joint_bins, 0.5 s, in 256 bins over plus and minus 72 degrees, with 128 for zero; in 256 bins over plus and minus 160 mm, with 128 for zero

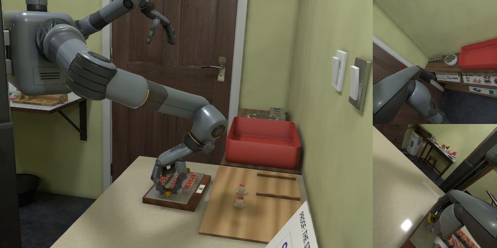R joints -21 80 -1 107 102 -99 -134, 271 -478 49, -1 0 -100, -80 59 1, 18, tips 17 31 123, 25 66 124, 6 64 124, -14 43 57. L joints 67 59 -37 116 62 -98 60, 588 148 414, 0 0 -100, -100 0 0, 96, tips 17 13 122, 29 -106 123, 6 -107 125, -18 -107 121. Torso joints 668. Camera -250 -1318 506, 54 80 -26, 83 -55 5

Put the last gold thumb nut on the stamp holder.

131 126 125 126 126 128 127 8 128 128 128 128 128 128 128 128 128 128 128 128 128 128 128 128 128 128 128 255 128 128 128 128 128 128 128 128 128 128 128 128 128
